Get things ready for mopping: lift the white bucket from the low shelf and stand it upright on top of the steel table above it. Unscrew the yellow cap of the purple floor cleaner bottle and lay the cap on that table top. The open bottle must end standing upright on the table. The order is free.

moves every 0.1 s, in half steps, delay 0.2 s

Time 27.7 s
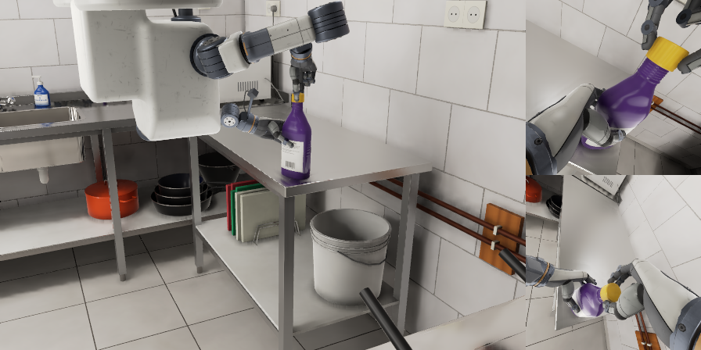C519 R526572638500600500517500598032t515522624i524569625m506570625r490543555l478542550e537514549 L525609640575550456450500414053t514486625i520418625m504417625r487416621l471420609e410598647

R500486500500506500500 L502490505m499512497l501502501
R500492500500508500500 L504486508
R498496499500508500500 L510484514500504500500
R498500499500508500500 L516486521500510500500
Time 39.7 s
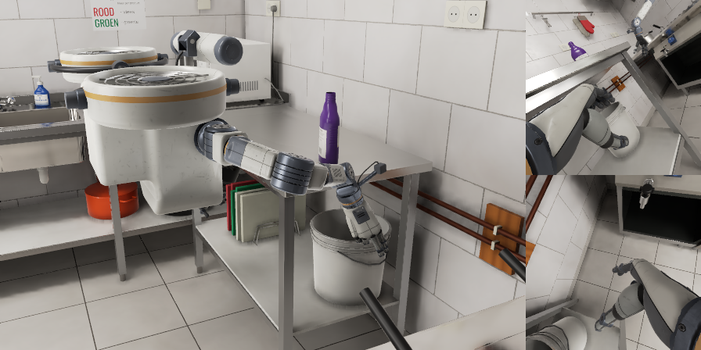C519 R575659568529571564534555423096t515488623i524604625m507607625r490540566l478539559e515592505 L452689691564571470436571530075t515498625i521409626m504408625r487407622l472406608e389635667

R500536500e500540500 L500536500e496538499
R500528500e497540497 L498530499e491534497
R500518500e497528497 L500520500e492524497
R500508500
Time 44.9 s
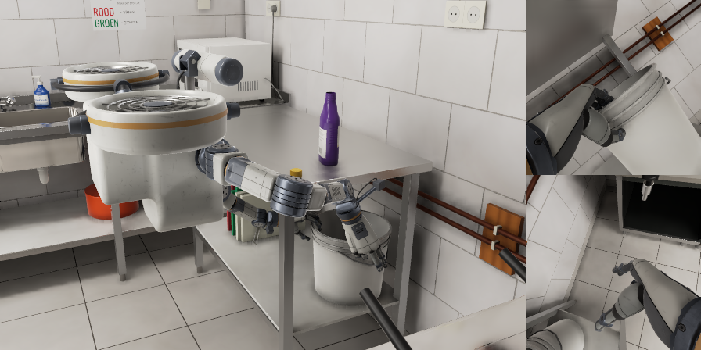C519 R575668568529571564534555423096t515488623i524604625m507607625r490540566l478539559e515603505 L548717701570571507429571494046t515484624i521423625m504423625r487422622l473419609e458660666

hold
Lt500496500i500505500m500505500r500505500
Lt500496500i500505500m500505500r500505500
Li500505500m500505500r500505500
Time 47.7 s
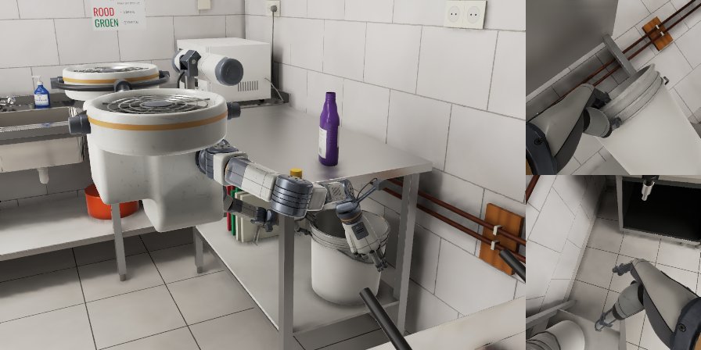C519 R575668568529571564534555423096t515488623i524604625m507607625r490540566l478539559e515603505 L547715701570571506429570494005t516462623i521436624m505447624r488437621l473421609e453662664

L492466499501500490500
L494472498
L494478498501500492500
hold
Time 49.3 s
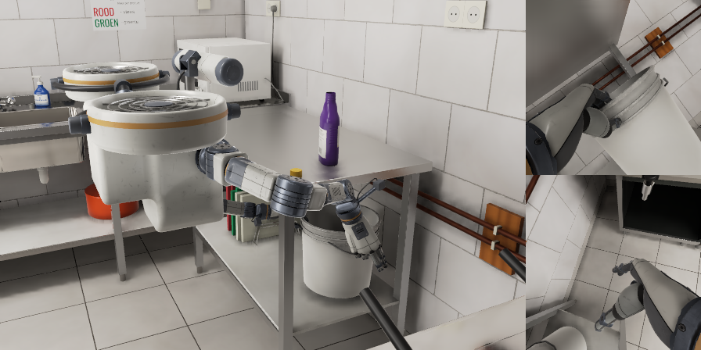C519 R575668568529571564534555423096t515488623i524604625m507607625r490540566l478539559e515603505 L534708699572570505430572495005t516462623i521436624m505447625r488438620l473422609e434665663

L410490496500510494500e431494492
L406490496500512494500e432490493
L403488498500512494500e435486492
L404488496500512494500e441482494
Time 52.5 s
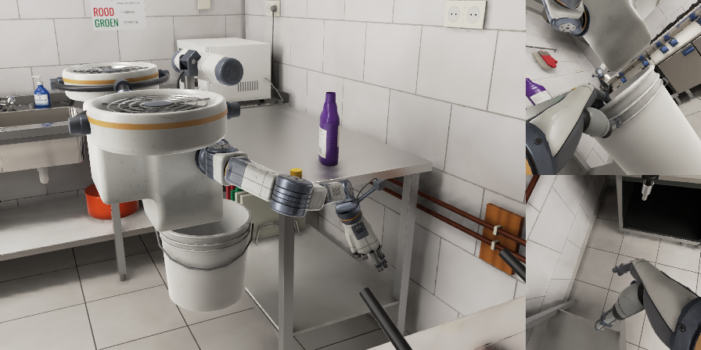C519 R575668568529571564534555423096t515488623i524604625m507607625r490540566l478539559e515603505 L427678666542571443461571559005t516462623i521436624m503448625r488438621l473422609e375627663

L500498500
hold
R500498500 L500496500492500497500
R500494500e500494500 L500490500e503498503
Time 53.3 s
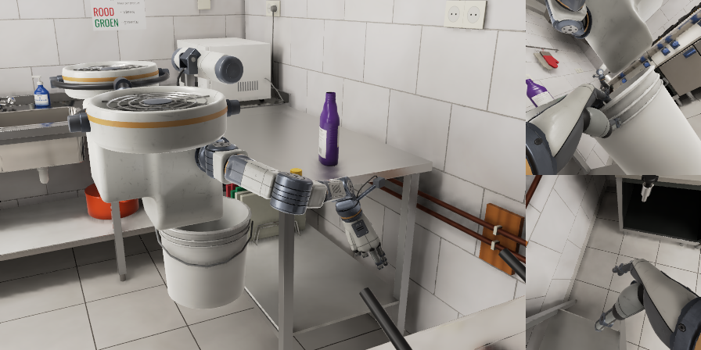C519 R575666568529571564534555423096t515488623i524604625m507607625r490540566l478539559e515601505 L427675666542570442460571558005t516462623i521435624m503448625r488438621l473422609e375626662

R500452500e498462499 L500450500e499460497
R500454500e498462499 L500450500e499462497
R500462500e500462500 L500458500e501464498
R500464500e500464500 L500462500e503466499
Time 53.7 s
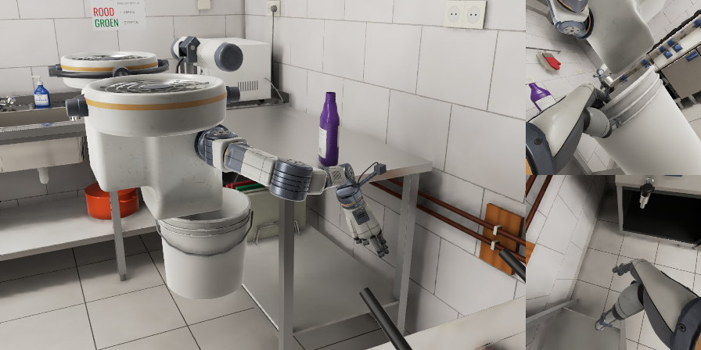C519 R575655568529571564533555423096t515488623i524604625m507607625r490540566l478539559e514591505 L427664666541570441460572557005t516462623i521435624m503448625r488438621l473422609e374615662

R500462500e500462500 L500458500e503462499
R501458498e500458500 L500456500e501460498
R501460498e500458500 L500458500e500462500
R500462500e500462500 L500460500t503463479l499503500e500464500
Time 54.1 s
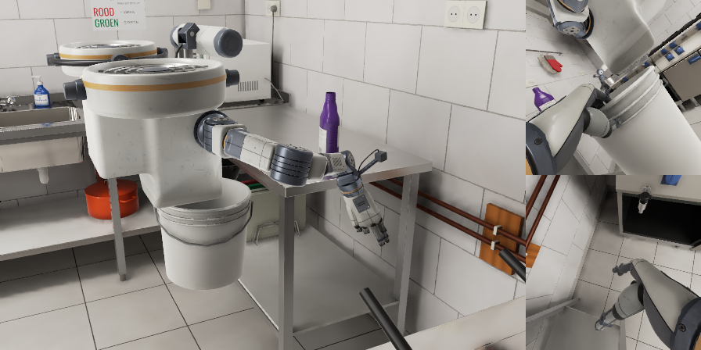C519 R575647568529571564534555423096t515488623i524604625m507607625r490540566l478539559e514583505 L427656666541570441460572557005t516462623i521435624m503448625r488438621l473422609e374607662

R500464500e500464500 L500460500e501466498
R500464500e500464500 L500460500e501466498
R500466500e500466500 L500464500e503468499
R500464500e500464500 L500462500e503466499
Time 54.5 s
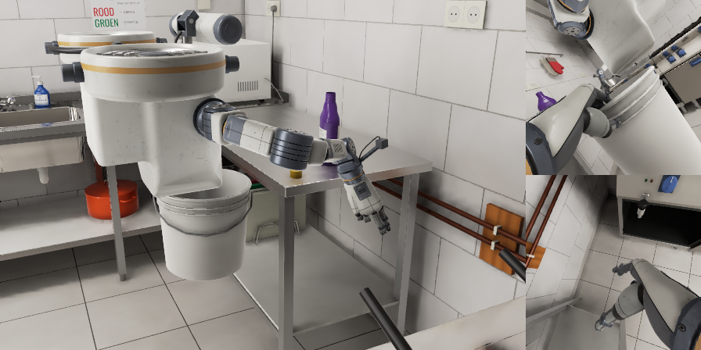C519 R575639568529571564534555423096t515488623i524604625m507607625r490540566l478539559e514576505 L427649666541570441460572557005t515462623i520435624m503448625r488438621l473422609e374601662

R500460500e500460500 L500456500e501462498
R500460500e500460500 L500458500e500462500
R500464500e500462500 L500460500e500464500
R500466500e500466500 L500462500e502468501
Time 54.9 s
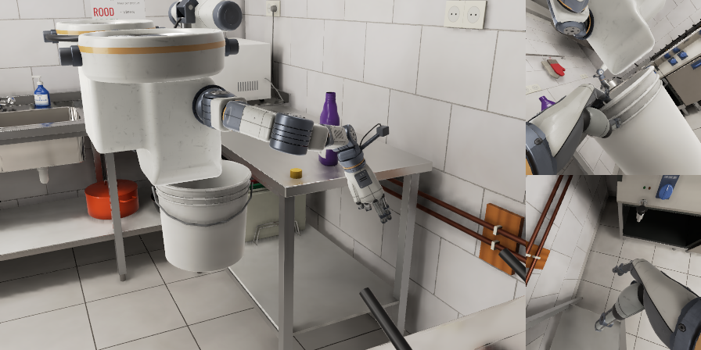C519 R575630568529571564534555423096t515488623i524604625m507607625r490540566l478539559e514566505 L427639666541570441460572557005t515462623i520435624m503448625r488438621l473422609e374590662

R500464500e500464500 L500462500e503466499
R500462500e500460500 L500458500e503464499
R500460500e500458500 L500458500e500462500
R500464500e500464500 L500462500e500466500
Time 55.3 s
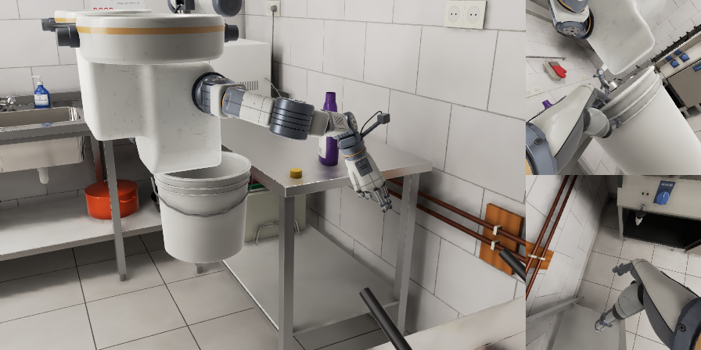C519 R575622568529571564534555423096t515488623i524604625m507607625r490540566l478539559e514558505 L427631666541570441460572557005t515462623i520435624m503448625r488438621l473422609e374582662

R500464500e500468500 L500462500e501468498
R500466500e500466500 L500462500e503468499
R500468500e502462501 L500464500e504466501
R500474500e503462503 L500472500e506470502
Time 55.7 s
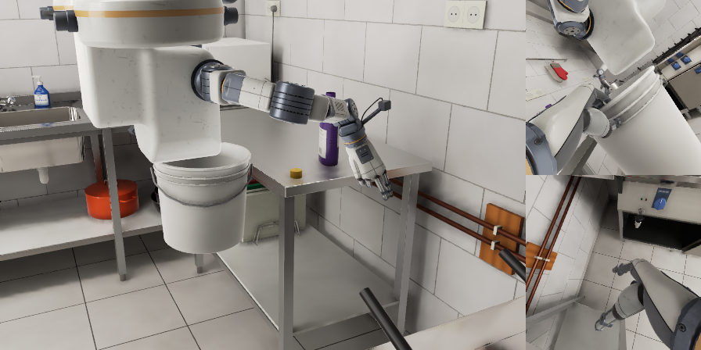C519 R575614568529571564534555423096t515488623i524604625m507607625r490540566l478539559e514550505 L427623666541570441460572557005t515462623i520435624m503448625r488438621l473422609e374574662

R500484500e502476501 L499482502e504482499
hold
hold
hold
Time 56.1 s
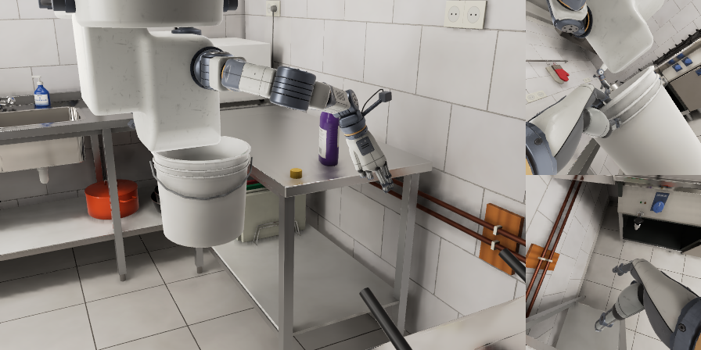C519 R575610568529571564534555423096t515488623i524604625m507607625r490540566l478539559e515545505 L427620666541570441460572557005t515462623i520435624m503448625r488438621l473422609e375570662

hold
hold
R501496498 L500492500
R501490498e500488500 L500486500e500490500
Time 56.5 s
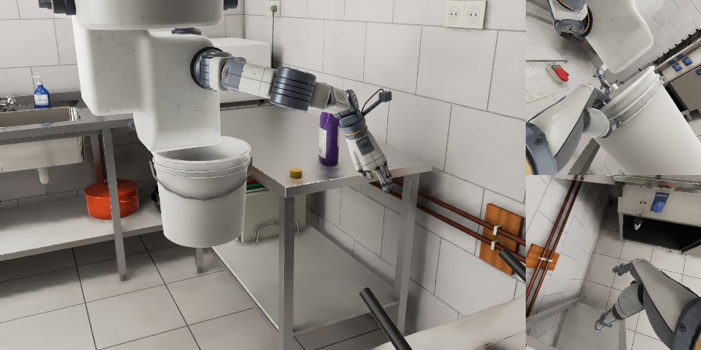C519 R575610568529571564534555423096t515488623i524604625m507607625r490540566l478539559e515545505 L427620666541570441460572557005t515462623i520435624m503448625r488438621l473422609e375570662

R500480500e500478500 L501476498e500478500
R499470502e500468500 L501466498e501470498
R498462499e500462500 L500458500e501464498
R500454500e498460499 L500452500e499460497
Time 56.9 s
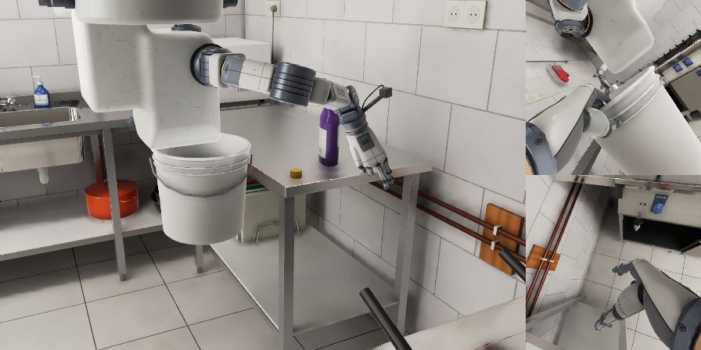C519 R575606568529571564534555423096t515488623i524604625m507607625r490540566l478539559e515541505 L427615666541570441460572557005t515462623i520435624m503448625r488438621l473422609e375565662

R500454500e498462499 L500452500e499460497
R500456500e498462499 L500452500e499460497
R501462498e500462500 L500458500e501464498
R500462500e500462500 L500460500e501464498
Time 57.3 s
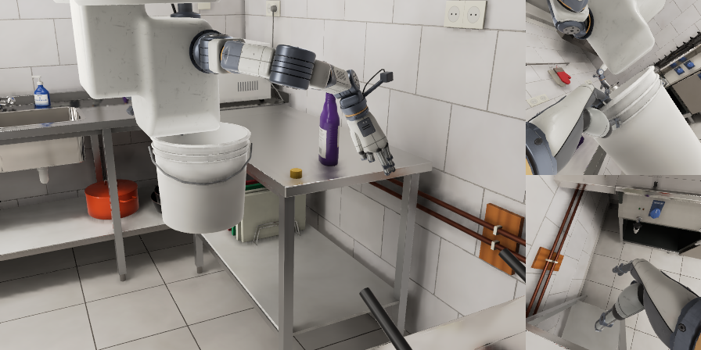C519 R575596568529571564534555423096t515488623i524604625m507607625r490540566l478539559e514532505 L427606666541570441460572557005t515462623i520435624m503448625r488438621l473422609e374556662

R500462500e500462500 L500460500e503466499
R500460500e500460500 L500458500e501462498
R501462498e500460500 L500458500e500462500
R500462500e500464500 L500460500e500464500
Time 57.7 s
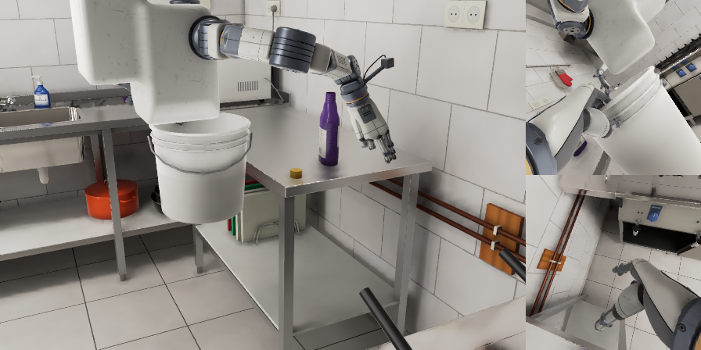C519 R575588568529571564534555423096t515488623i524604625m507607625r490540566l478539559e514524505 L427597666541570441460572557005t515462623i520435624m503448625r488438621l473422609e374548662

R500466500e500466500 L499464502e503468499
R500464500e500462500 L500460500e503464499
R500458500e500458500 L500454500t502464480m501505498r500502500e501460498
R500460500e500460500 L500456500e501462498
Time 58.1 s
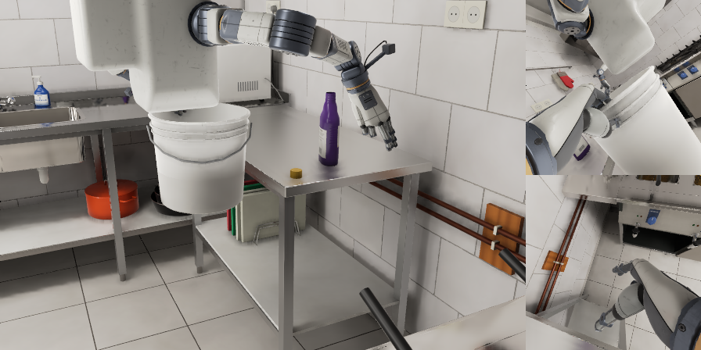C519 R575581568529571564533555423096t515488623i524604625m507607625r490540566l478539559e514518505 L427590666541570441460572557005t515462623i520435624m503448625r488438621l473422609e374542662

R500460500e500462500 L500458500e501462498
R500458500e500460500 L500456500e501462498
R500462500e500460500 L500458500r500504499e500462500
R500466500e500464500 L500464500e502466501
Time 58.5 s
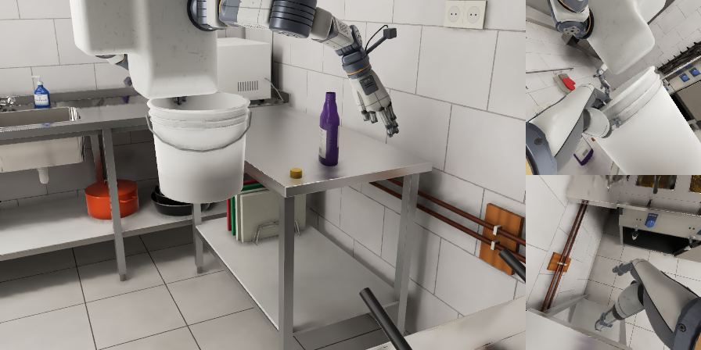C519 R575572568529571564534555423096t515488623i524604625m507607625r490540566l478539559e514509505 L427581666541570441460572557006t515462623i520435624m504447625r488438621l473422609e374533662

R500462500e500462500 L500460500e501464498
R501464498e500462500 L500460500e501464498
R500464500e500464500 L500460500e501464498
R500464500e500462500 L500460500e501464498
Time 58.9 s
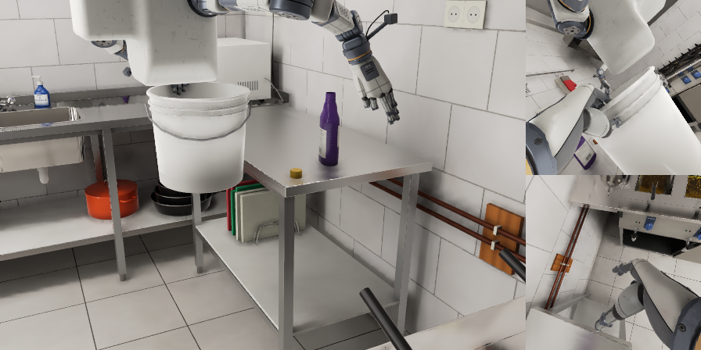C519 R575562568529571564534555423096t515488623i524604625m507607625r490540566l478539559e514498505 L427572666541570441460572557005t515462623i520435624m504447625r488438621l473422609e374523662

R500462500e500462500 L500460500e501464498
R500464500e500462500 L500462500e503466499
R500474500e502462501 L500470500e504468501
R500482500e502474501 L500480500e504478501
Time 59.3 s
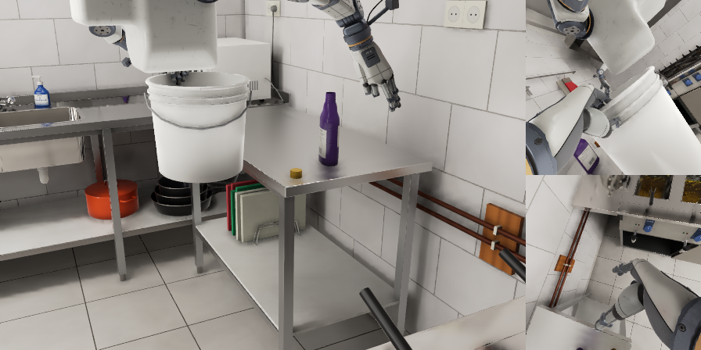C519 R575555568529571564534555423096t515488623i524604625m507607625r490540566l478539559e514492505 L427565666541570441460572557006t515462623i520435624m504447625r488438621l473422609e374516662

Re500490500 L500490500e504496499
hold
hold
L502496505
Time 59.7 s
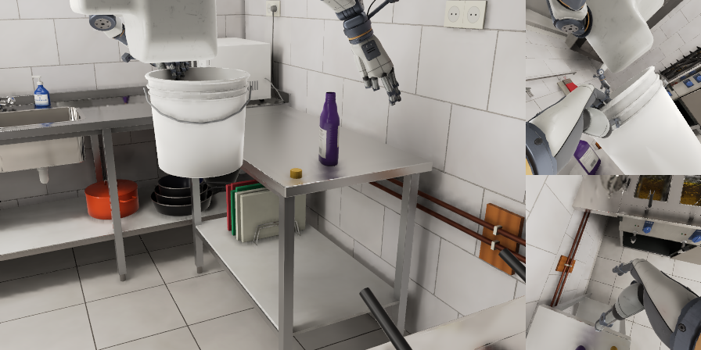C519 R575553568529571564534555423096t515488623i524604625m507607625r490540566l478539559e515487505 L427562666541569441460572557006t515462623i520435624m504447625r488438621l473422609e375512662

L506496513497498497500
L511496523497494497500
L517496531495492496500
L524496540495490496500
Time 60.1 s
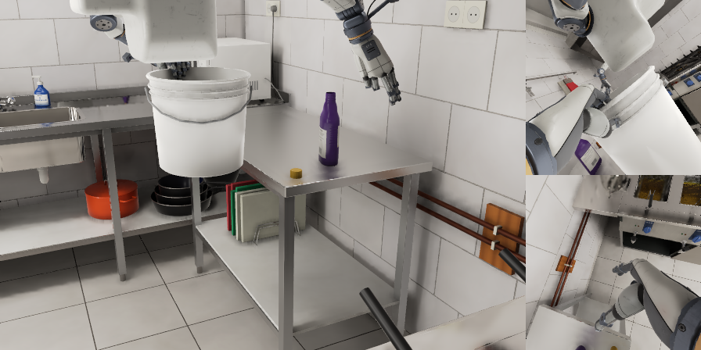C519 R575552568529571564534555423096t515488623i524604625m507607625r490540566l478539559e515487505 L428562669542570442458571556006t515462623i520435624m504447625r488438621l473422609e376513663

L528496546497488497500
L531496556497484497500
L536496561495482496500e522510533
L537498562495484496500e525508532
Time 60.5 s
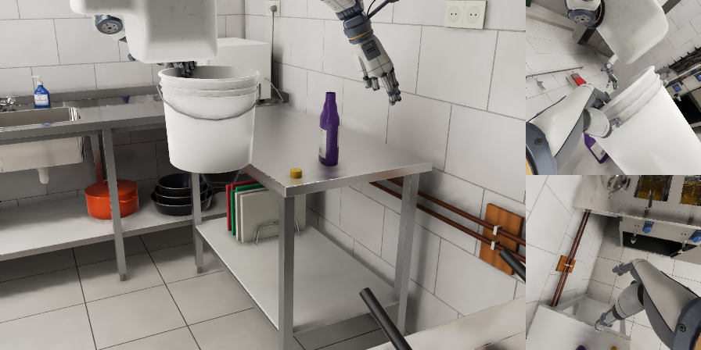C519 R575552568529571564534555423096t515488623i524604625m507607625r490540566l478539559e515487505 L434562678546570446454571553006t515462623i520435624m504447625r488438621l473422609e378515667

L537498562497484497500
L538496560497484497500
L538496560498482495500
L540498561498482495500
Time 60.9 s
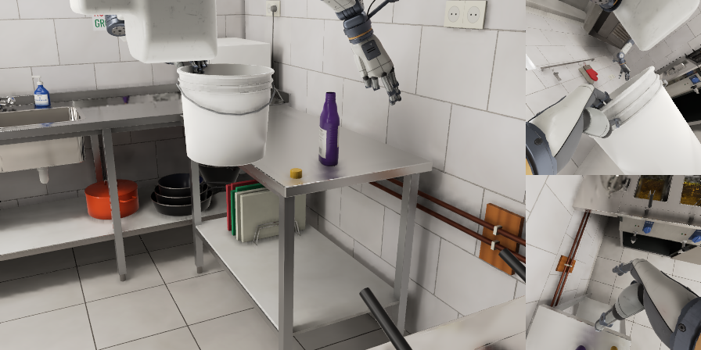C519 R575552568529571564534555423096t515488623i524604625m507607625r490540566l478539559e515487505 L442562692552570451448571547005t515462623i520435624m504447625r488438621l473422609e384517674

L540498561497482497500
L539496558497482497500e529504527
L540498554498482495500e530504523
L540500554498480495500
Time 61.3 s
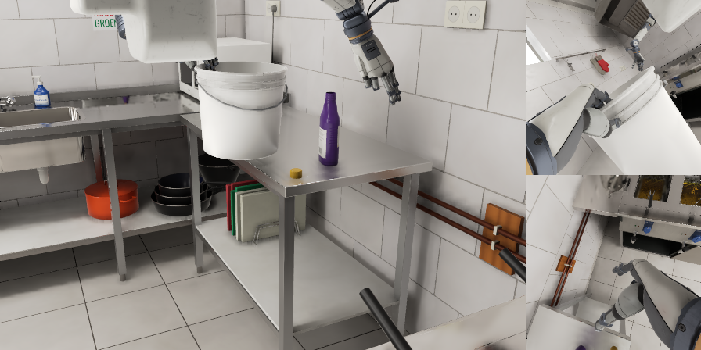C519 R575552568529571564534555423096t515488623i524604625m507607625r490540566l478539559e515487505 L451562705558570459442571539006t515462623i520435624m504447625r488438621l473422609e391520680

L541500553498480495500
L541500551498478495500e530520506
L542502549499476496500e529522502
L542504544499476496500e528520499
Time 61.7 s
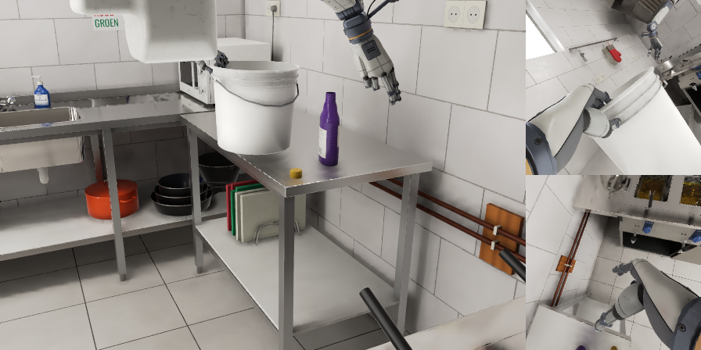C519 R575552568529571564534555423096t515488623i524604625m507607625r490540566l478539559e515487505 L460562718564570468437571530006t515462623i520435624m504447625r488438621l473422609e397522686

L542504544498476495500e525516500
L542504542498474495500e523516500
L543504541499476496500e523514500
L539506535500480494500e525514500
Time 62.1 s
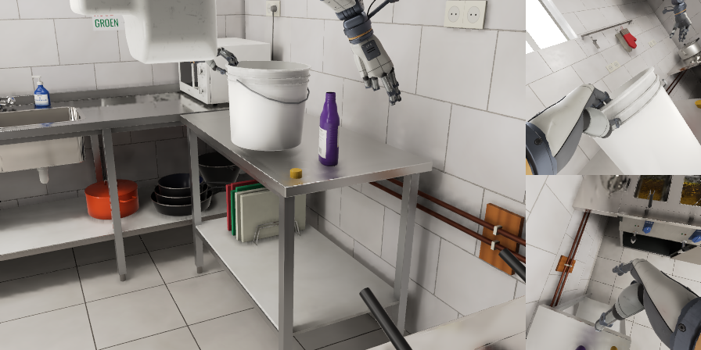C519 R575552568529571564534555423096t515488623i524604625m507607625r490540566l478539559e515487505 L471564729568570481431571516006t515462623i520435624m504447625r488438621l473422609e404526687

L532510530500482494500e525516500
L524512521500486494500e524514498
L518514515499492496500e523510500
L510514508499496496500e521508501
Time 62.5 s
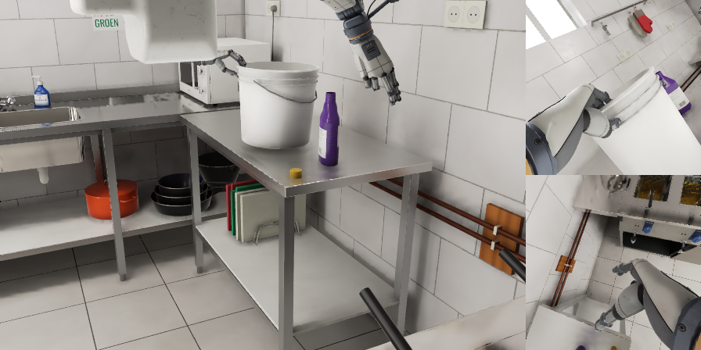C519 R575552569529571564534555423096t515488623i524604625m507607625r490540566l478539559e515487505 L479567737571570491430571507005t515462623i520435624m504447625r488438621l473422609e409529688

L506514502e519506500
L501512498500498494500e514506496
L498510499e513504498
L498506499502500494500i500513496m501506497r501504499l499503500e511504500
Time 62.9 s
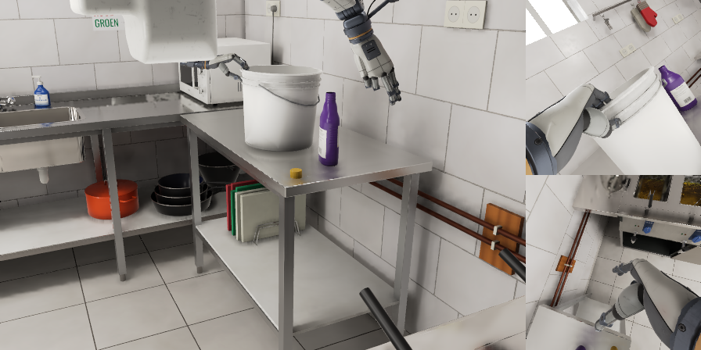C519 R575552568529571564534555423096t515488623i524604625m507607625r490540566l478539559e514487505 L480571738571570493430571505005t515462623i520435624m504447625r488438621l473422609e413530688

L501504498e507504498
Le503504497
Li500512497l500504500
hold
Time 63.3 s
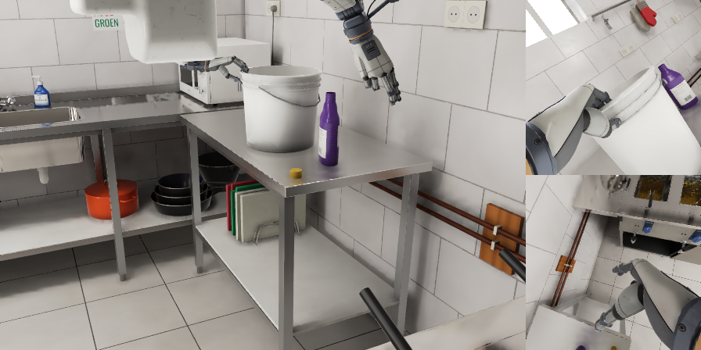C519 R575552568529571564534555423096t515488623i524604625m507607625r490540566l478539559e515487505 L480573738571570493430572506005t515461623i521436624m504447625r488439621l472422609e414530688

hold
L500500500502500501500t501481492i500506498m500503498r500502500l500502500
Lt499500500i500501500m500501500r500501500l499500500
Lt500502500i500498500m500498500r500498500l500497500
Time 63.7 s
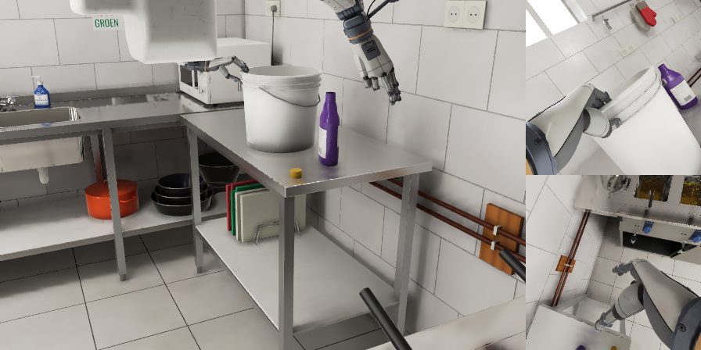C519 R575552568529571564534555423096t515488623i524604625m507607625r490540566l478539559e515487505 L480573738571571494430571506005t515462623i521436624m504447625r488439621l473423608e414530688

Lt500504500i500496500m500496500r500495500l500496500
Lt500511500i500488501m500482500r500491500l500490500
Lt500521500i500480501m500478500r500484500l500489500
Lt500518500i500487501r499488500l500494500
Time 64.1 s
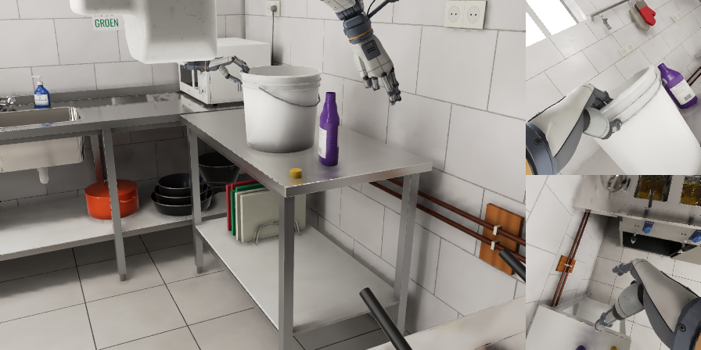C519 R575552568529571564534555423096t515488623i524604625m507607625r490540566l478539559e515487505 L480572738571570494430571506017t515468624i521430624m504441625r488434621l473417609e414530688

Lt500509500i500497500m500491500l500502501
Li500505500l500506501
Li500505500l500508500
L498498499t500512500i500491500m500487500r500488500l500495499
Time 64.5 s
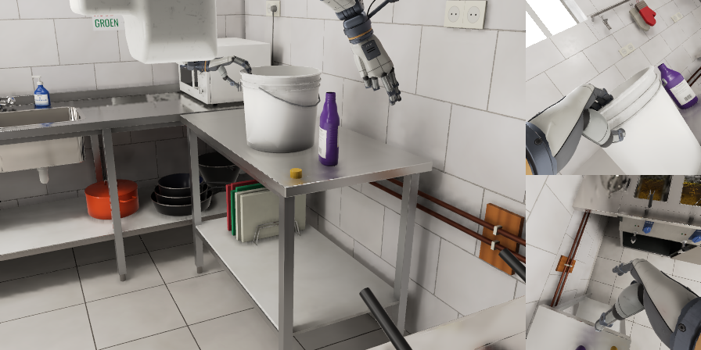C519 R575552568529571564534555423096t515488623i524604625m507607625r490540566l478539559e515487505 L480572738571570494430571506048t515484624i521420625m504423625r487422621l473414609e414530688

L496494501t500523500i500477500m500476500r500477501l499482495
L493486502t500525499i500477500m500474500r500474500l499480493
L489478502t500517499
L485472501i500494499
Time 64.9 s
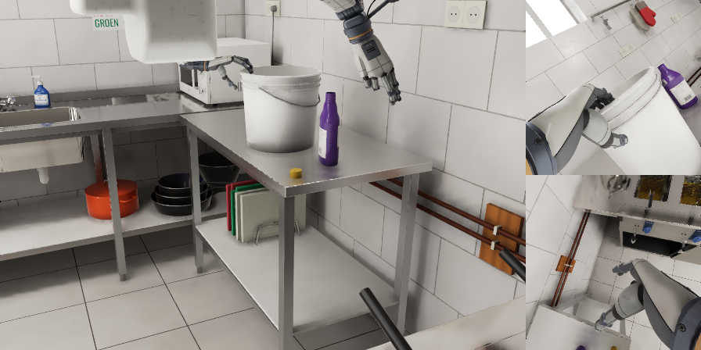C519 R575552568529571564534555423096t515488623i524604625m507607625r490540566l478539559e515487505 L480572738571570494430571506081t515500625i521404626m504405626r487405623l472404606e413530688

L480466502
L474462501
L467460503
L458462504
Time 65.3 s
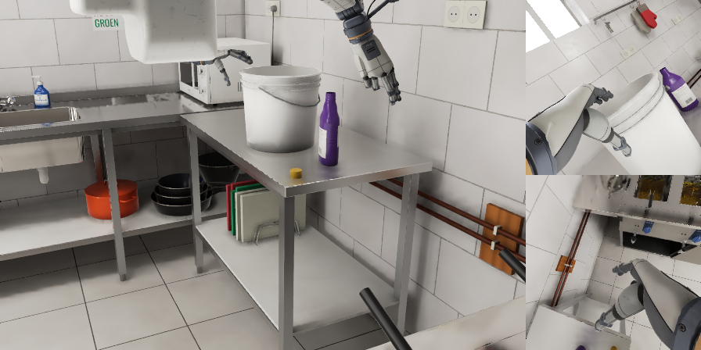C519 R575552568529571564534555423096t515488623i524604625m507607625r490540566l478539559e515487505 L475564739571570494430571506096t515512623i521395624m504394625r487394622l472396602e406528687

L449462505
L445462506e475486493
L449466505e482490491
L459476502
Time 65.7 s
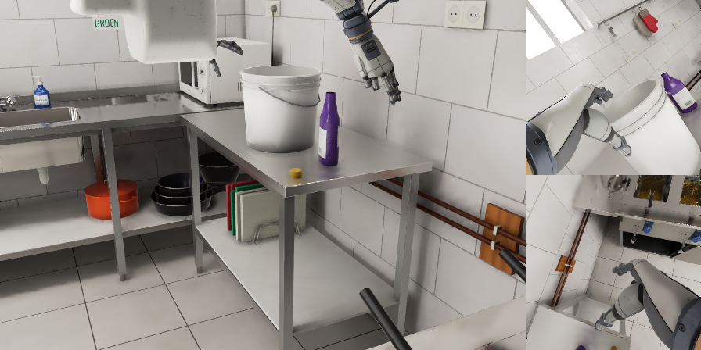C519 R575552568529571564534555423096t515488623i524604625m507607625r490540566l478539559e515487505 L465555740571570494430571507096t515512623i521394624m504394625r487394622l472396602e399524686

L471482503
L484490503
hold
L500500500
